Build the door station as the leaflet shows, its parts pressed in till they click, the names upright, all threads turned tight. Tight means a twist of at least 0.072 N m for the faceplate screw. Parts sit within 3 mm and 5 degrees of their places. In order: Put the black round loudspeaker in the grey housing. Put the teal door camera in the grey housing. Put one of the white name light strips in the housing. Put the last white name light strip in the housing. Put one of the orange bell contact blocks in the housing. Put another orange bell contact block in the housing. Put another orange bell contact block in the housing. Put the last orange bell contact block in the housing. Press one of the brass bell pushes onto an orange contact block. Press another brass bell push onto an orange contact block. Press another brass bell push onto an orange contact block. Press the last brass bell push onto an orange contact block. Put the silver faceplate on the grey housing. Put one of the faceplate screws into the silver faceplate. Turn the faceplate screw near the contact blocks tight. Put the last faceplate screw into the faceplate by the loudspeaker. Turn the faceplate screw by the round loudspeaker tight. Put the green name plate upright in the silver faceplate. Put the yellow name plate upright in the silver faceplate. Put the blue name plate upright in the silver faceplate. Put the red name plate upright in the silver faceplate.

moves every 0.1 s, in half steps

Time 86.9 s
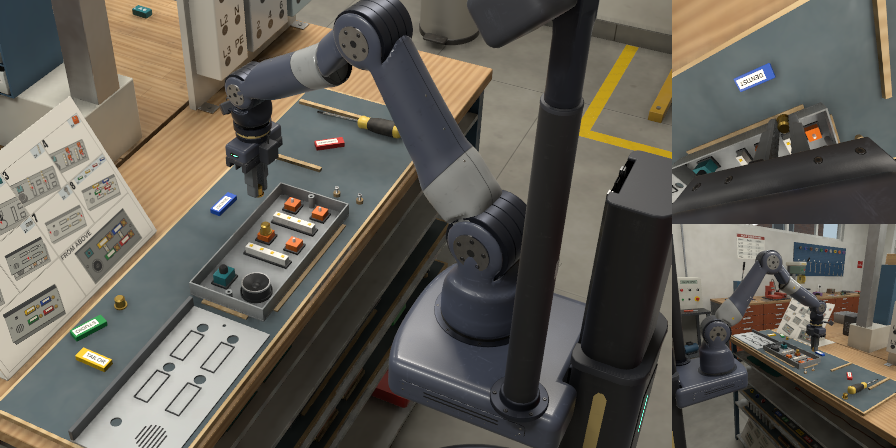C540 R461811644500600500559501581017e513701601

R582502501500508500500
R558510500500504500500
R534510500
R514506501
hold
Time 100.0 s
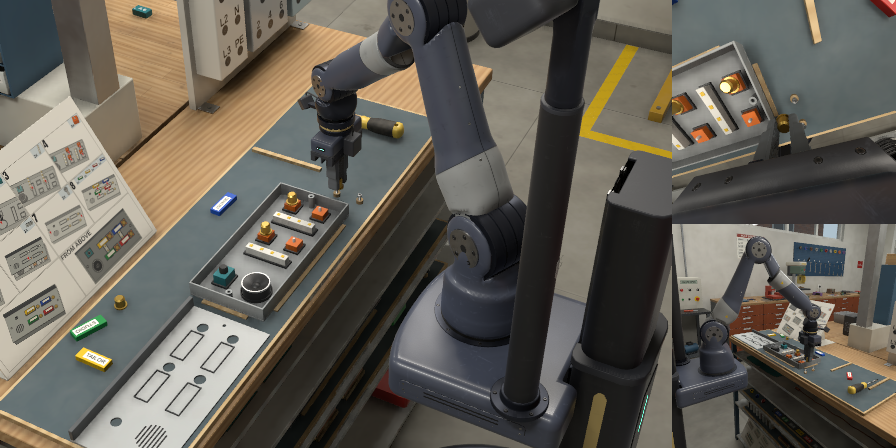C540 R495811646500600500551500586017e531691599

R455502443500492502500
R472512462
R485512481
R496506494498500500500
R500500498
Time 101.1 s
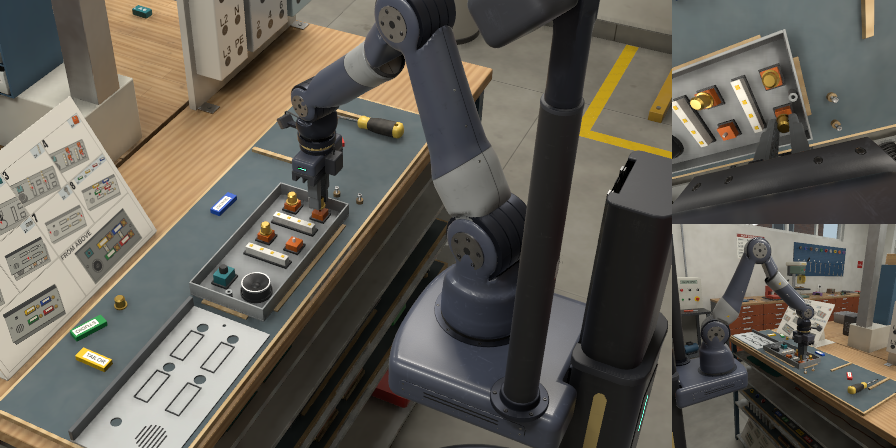C540 R488814637500600499548501588017e526692597

R502516500
R502512500
R502506500
hold
hold
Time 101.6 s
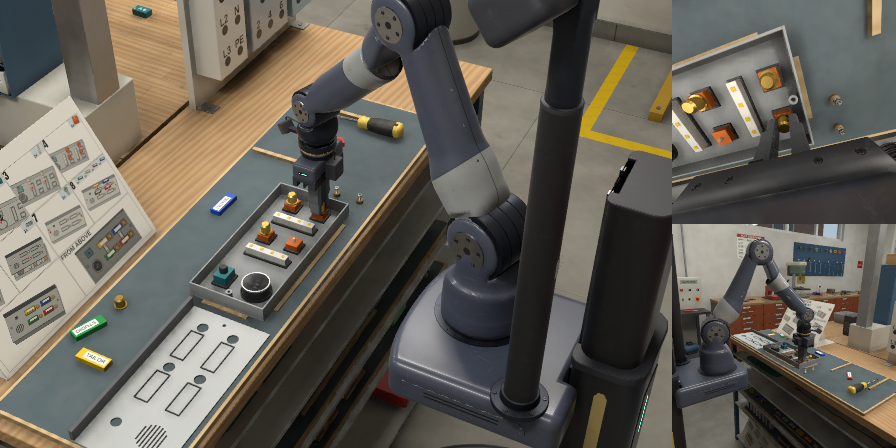C540 R488817637500600500548500588017e525693598

R500502500500498500510
R500502500500498500509
hold
R502498498
hold
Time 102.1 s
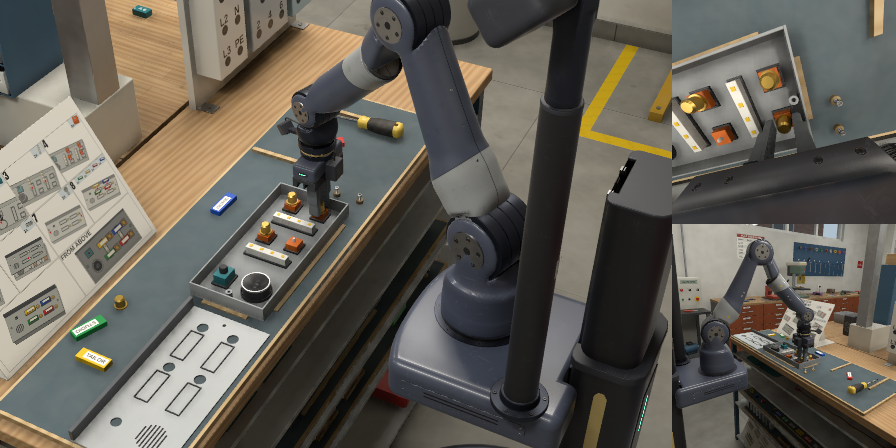C540 R488817637500600500547500588026e525693598

hold
R500486500
R500466500
R491458491
R473464480500498500500
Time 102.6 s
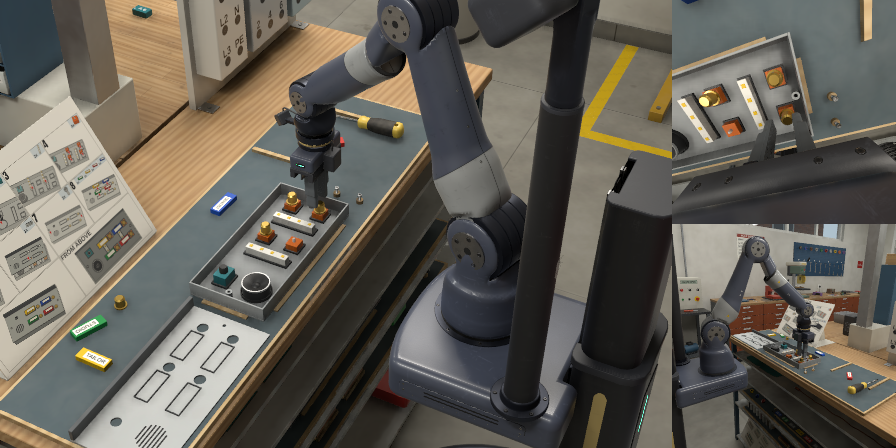C540 R486810636500600500547500588026e528691595

R452476467500494500500
R429488453500490500500
R417498445500490500500
R411500442500490500500
R412500440500488500500
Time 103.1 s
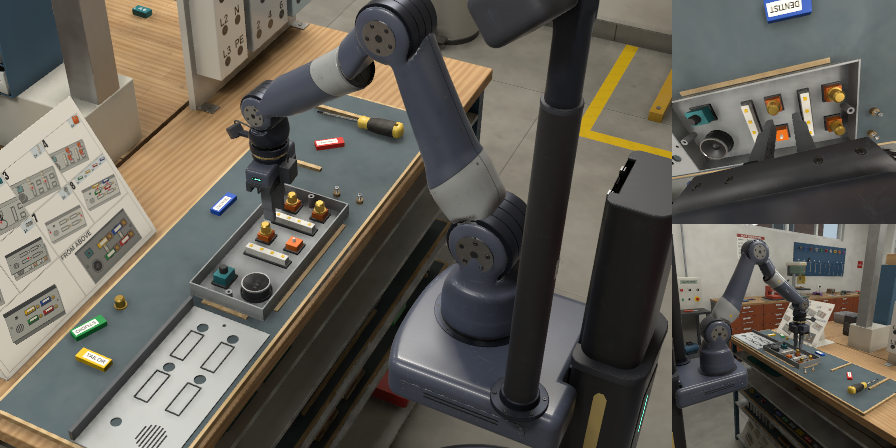C540 R465808622501600500539500592026e519692589

R412500440500488502500
R413500442500490502500
R411498442500490502500
R410498440498488500500
R412500440498488500500
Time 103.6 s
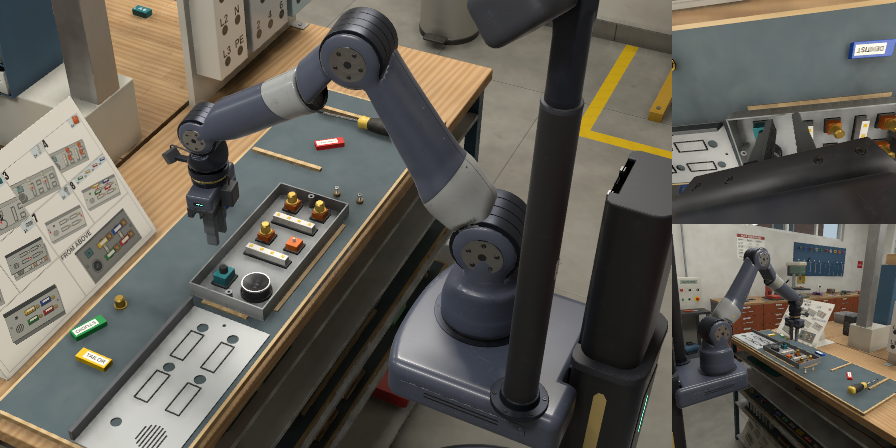C540 R440808606501600500529500596026e506699583

R412500440500488502500
R413500442500490502500
R413502442500490502500
R412506440500488502500
R413510442500488502500
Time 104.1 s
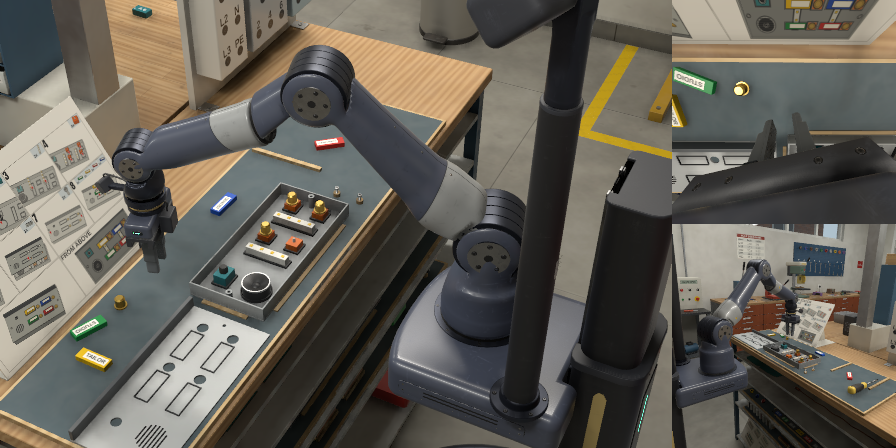C540 R415810590500600501518499598026e491710577

R417514445498490500500
R431518454
R454522469500498502500
R475518482
hold
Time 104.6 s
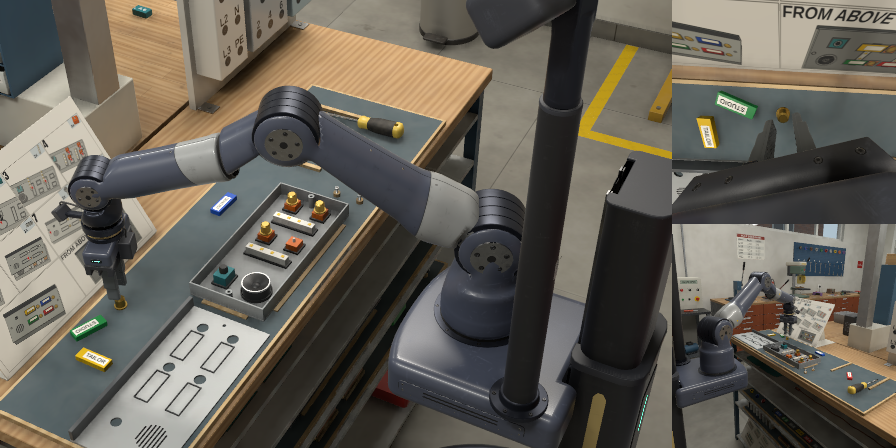C540 R401815580500600500515500599026e480724572

R500500500
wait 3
R504498502
hold
R504496502
R504496502
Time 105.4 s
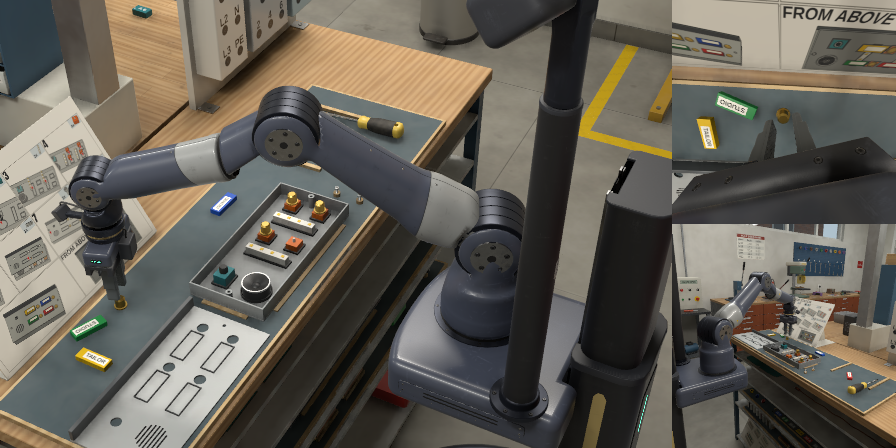C540 R401815580500600500515500599026e480724572

hold
hold
R504512498
R504526496
R502532498
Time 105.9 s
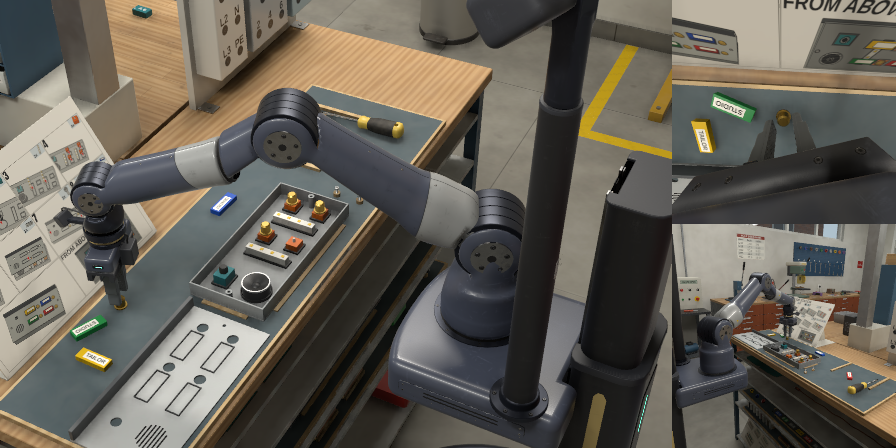C540 R401819580500600500515500599026e479725572

R502528500
R502516500
hold
hold
hold
R502498502500500500474
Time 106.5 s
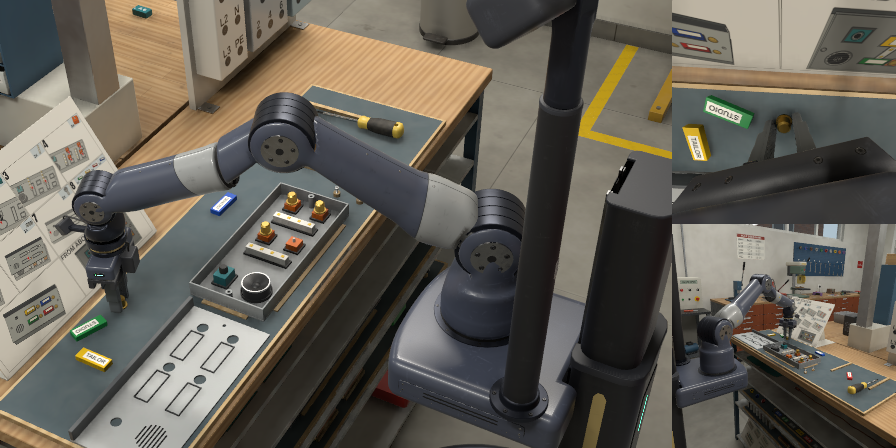C540 R401822580500600500515500599026e478727572

hold
R504498500
hold
hold
hold
R506488502
